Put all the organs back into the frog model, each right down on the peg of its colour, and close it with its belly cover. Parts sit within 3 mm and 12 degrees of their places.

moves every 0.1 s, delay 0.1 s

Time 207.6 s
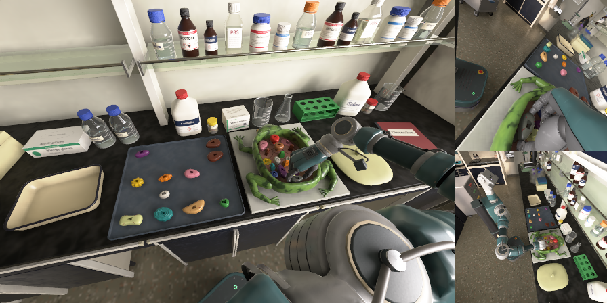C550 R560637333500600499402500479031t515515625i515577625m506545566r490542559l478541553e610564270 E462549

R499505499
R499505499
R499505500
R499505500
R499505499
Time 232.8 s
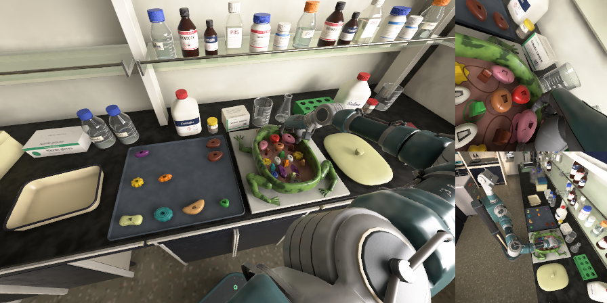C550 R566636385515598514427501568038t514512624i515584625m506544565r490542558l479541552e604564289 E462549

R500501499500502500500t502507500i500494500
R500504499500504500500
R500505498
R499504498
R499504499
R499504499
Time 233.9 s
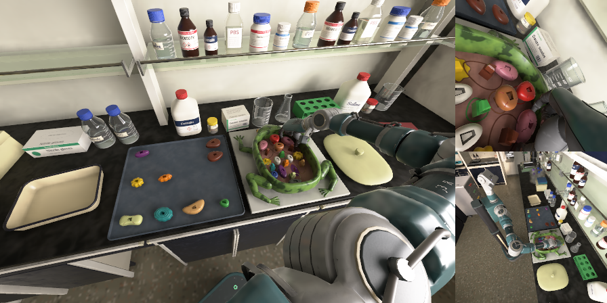C550 R566641385515598513429501571038t515511624i515584625m506544565r490542558l479541552e604563291 E462549

hold
hold
hold
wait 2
Rt500504500i500497500
Rt500499500i500499500
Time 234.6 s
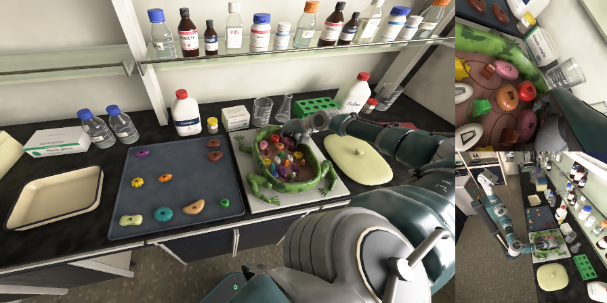C550 R566641385515598513429501571038t515511624i515584625m506544565r490542558l479541552e604563291 E462549

Ri500501500
Rt500498500i500502500
Rt500498500i500503500
Rt500497500i500503500
Ri500502500
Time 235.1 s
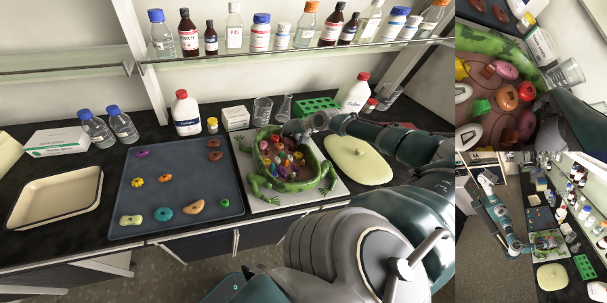C550 R566641385515598513429501571044t515507624i515588625m506544565r490542558l479541552e604563291 E462549

hold
R499497498
R500493498e500505499
R500487498t500499500m500500502r500499502l500500501
R499480499m500499505r500500502l500500503
R499475499m500500506r500500502l500499503
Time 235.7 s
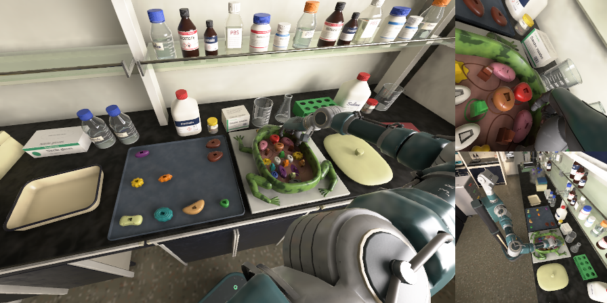C550 R566636385515598513429501571045t515506624i515588625m506544567r490541560l478540554e604564289 E462549

R499473498m500500506r500500502
R496476498t500506500i500495500m500500505r500498506l501499505
R490483498499501500500t500512500i500489500
R482490498t500512500i500488500
R472493497500502501500t500501500i500499500r500500501e497500507
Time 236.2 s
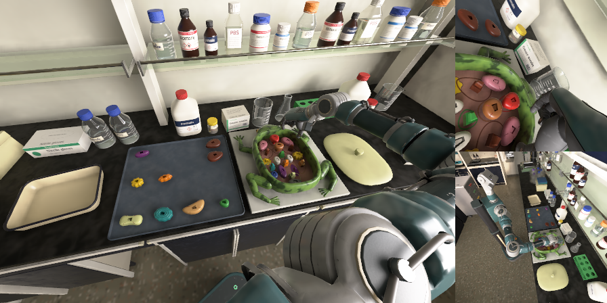C550 R562626384515598512430502572030t515516624i515578626m506544574r490540566l479539560e605563288 E462549

R463496496500503501500t500505499i500495499m500500498r500501498l500500498
R454498496499504501500t500501500i500497500m500500499r500501500l500499500
R446500495498505502500t500503500m500500501l500500501
R441500494498505502500t500501500i500498500m500500501r500500501l500500501
R439499494499505502500t501506499i501493499m500500498r500500498l500501498
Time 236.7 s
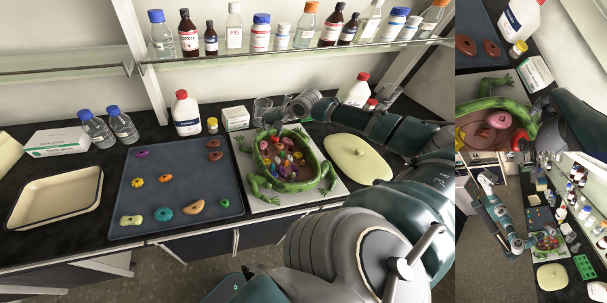C550 R536625383514599509436502577026t515518624i515575625m506543574r490541566l479539560e600559299 E462549

R439499494499506502500t500501500i500498500m500500499r500499500l501500500
R439499493499506502500i500501500m500500501
R439499493499506502500r500500501l500500501
R439499493499505502500m500500501
R439499494499505502500e456487536
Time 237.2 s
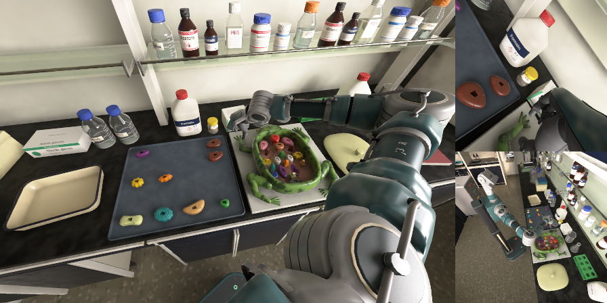C550 R503625380511599506444501583024t515520624i515574625m506543574r490540566l479539560e583553320 E462549

R439499494499506502500e452486534
R440498494499506502500e450490530
R440499493499506502500e447493526
R440499494499506502500e446496522
R439500494500505502500e443497518
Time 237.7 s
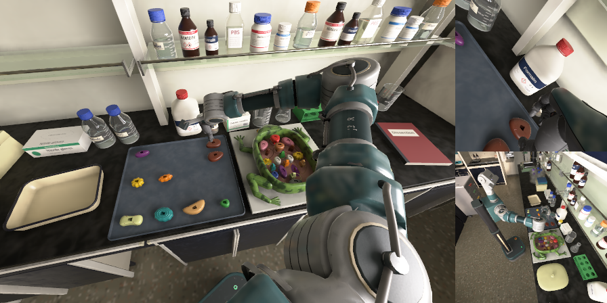C550 R470625377509600503454501589024t515520624i515574625m506543574r490540566l478539560e554547336 E462549

R440502493500505502500
R440503493500505502500
R440505494499505502500
R440507494500506502500e441508500
R440510494500506503500e439512496
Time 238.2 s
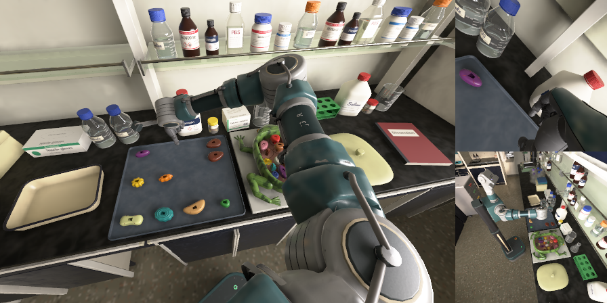C550 R437627374505600502463500593024t515520624i515574625m506543574r490540566l478539560e522549340 E462549

R442512494500505502500e441515491
R446514494500505502500
R452514495500504502500
R461512496500503502500
R471511497501502501500
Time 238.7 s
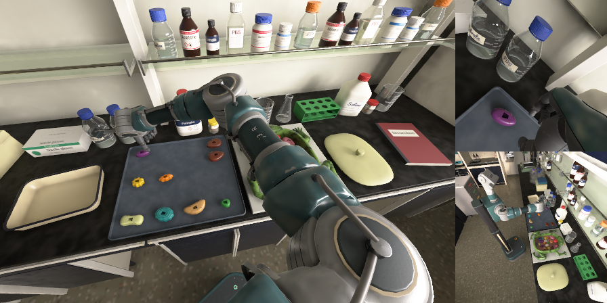C550 R409635372502600500471501596024t515520624i515574625m506543574r490540566l478539560e494559333 E462549

R480509497501502501500
R489506498
R496504499
R499502499
hold
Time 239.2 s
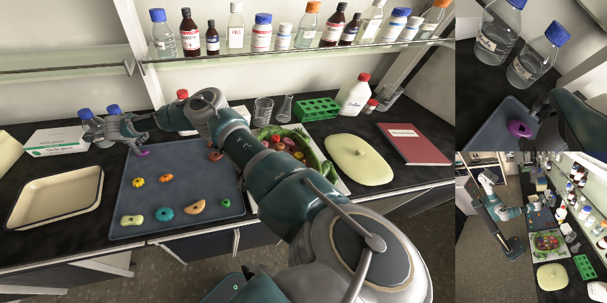C550 R403639371501600501473500596024t515520624i515574625m506543574r490540566l478539560e487563329 E462549

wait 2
R501499499
R501500499
R501503498500501500500e496500498
R501507497500502500500
R500510498
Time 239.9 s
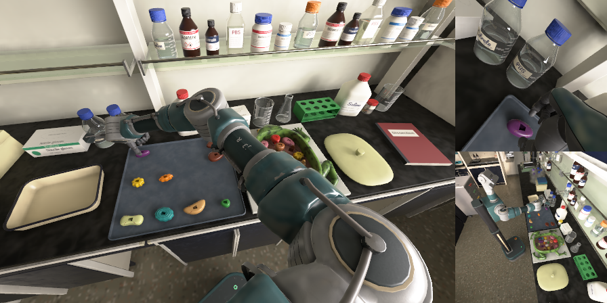C550 R403640371501600501473500596024t515520624i515574625m506543574r490540566l478539560e487563329 E462549

R501512499t500503500i500498500
R501510498
R500507498t500506499i500495499m500500497r500500498l501500498
Rt500499500i500501500m500501500r500500501l501500500
Rt500503500i500497500m500500499r500500499l501500500
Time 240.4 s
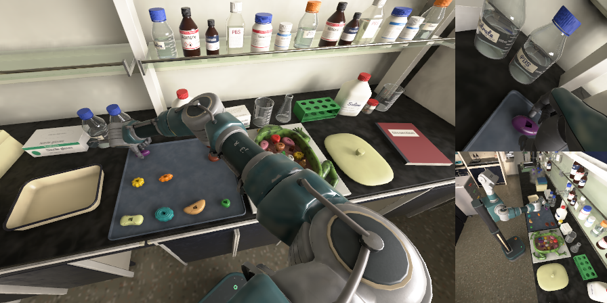C550 R403645371501600500474500597018t515524624i515571625m506543573r490540565l479539559e486566328 E462549

Rt500499501i500500501m500500502r500500501l500500501
Rt500503500i500497500
R500500499t500504500i500496500
Ri500495500
Rt500504500
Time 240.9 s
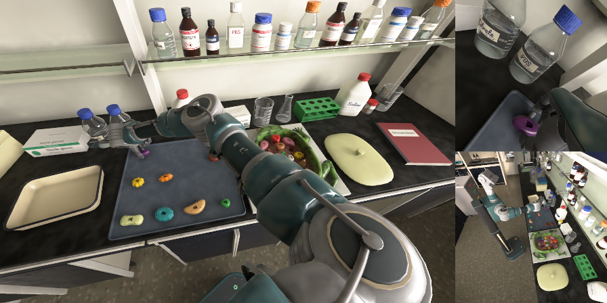C550 R403645371501600501474500597015t515526624i515568625m506543574r490540566l479539559e486566328 E462549

Rt500499500i499500500
Rt500504499i500496499m500500499r500500499l500500499
Rt500505499i501494499m500500497r500500497l500500497
Rt500507499i501493499
Rm500500497r500500497
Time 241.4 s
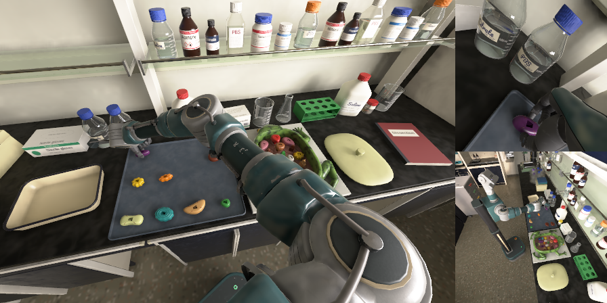C550 R403645371501600501474500597013t515527624i515566625m507544572r490540564l479539558e486566328 E462549

Rm500500497r500500497l501501498
Rm500500497l501501498
Rm500500497r500500497l501501498
hold
Rm500500497r500501498l500501498
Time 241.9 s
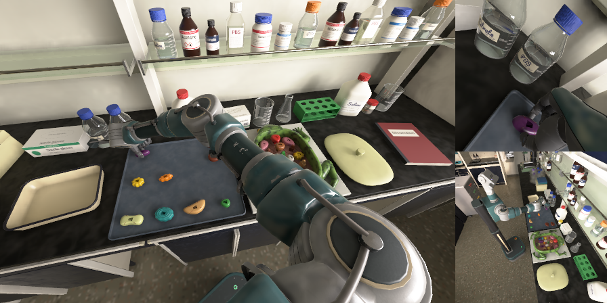C550 R403645371501600501474500597012t515527624i515566626m507544568r490540559l479540554e486566328 E462549

hold
R502500498
hold
hold
hold
R500497499
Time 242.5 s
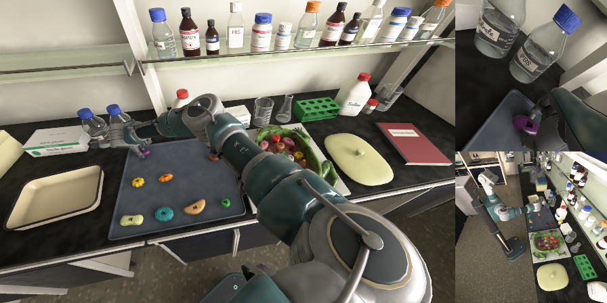C550 R404645371501600501474500597012t515527624i515566626m507544566r490541558l479541553e486566328 E462549

R500493499
R500486499
R501481498
R506476497500499500500
R512473496500497500500e517479510
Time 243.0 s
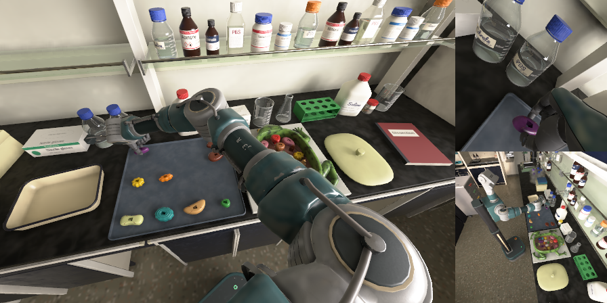C550 R405638371501600501474500596012t515527624i515566626m507544566r490541558l479541553e489561330 E462549

R522471496500494500500
R531473494500492500500
R542479493500490500500
R549485491500488500500
R555492490500486500500e562490510
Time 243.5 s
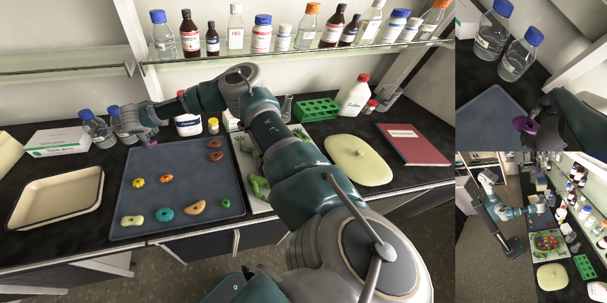C550 R423626368501600501458499591012t515528624i515566626m507544566r490541558l479541553e513551339 E462549

R558495490500485500500e566490504
R560497490500485500500
R560499490499485500500
R560500490499485499500
R560500490500484499500e567501481
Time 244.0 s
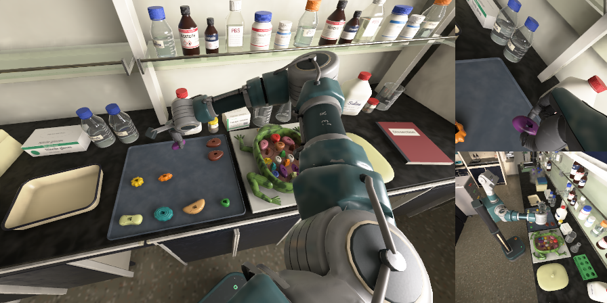C550 R456623363500600501435499576012t515528624i515566626m507544566r490541558l479541553e550547337 E462549

R560500490500484500500e564501475
R560500490500485500500
R560500490500485500500
R560499490500485500500
R560500491500485499500
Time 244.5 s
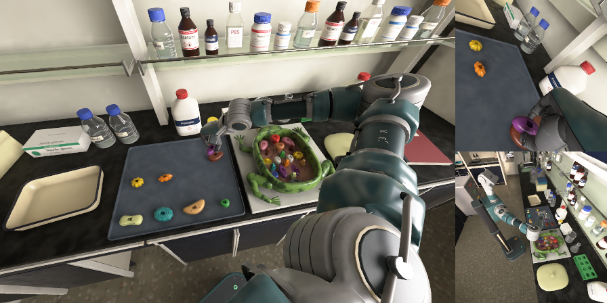C550 R489624359500600501416499554012t515528624i515566626m507544566r490541558l479541553e584552318 E462549

R559500491500485499500
R559499491500485500500
R560500490500484499500
R561500490500484499500e523518456
R560500491500484499500e517517461
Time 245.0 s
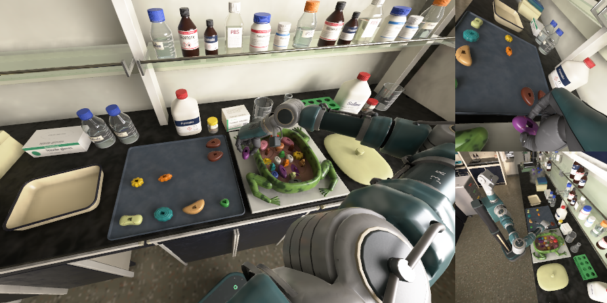C550 R521624354499600501404499528012t515528624i515566626m507544566r490541558l479541553e603563293 E462549

R560500491500484499500e512517466
R560500491500484499500
R557501491500485499500
R552502492500487499500
R544503494499489498500
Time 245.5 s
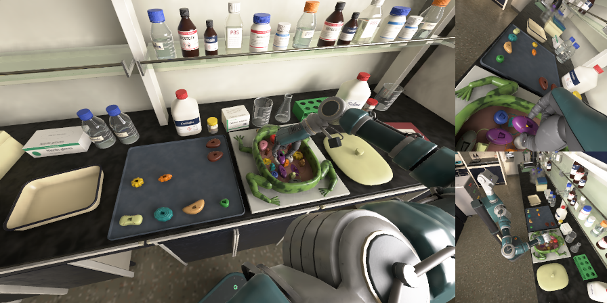C550 R552625349498600501400498501012t515528624i515566626m507544566r490541558l479541553e608569277 E462549

R536505495499490498500
R525505497500493499500
R516507498500496499500
R507514498e498505504
R501521499
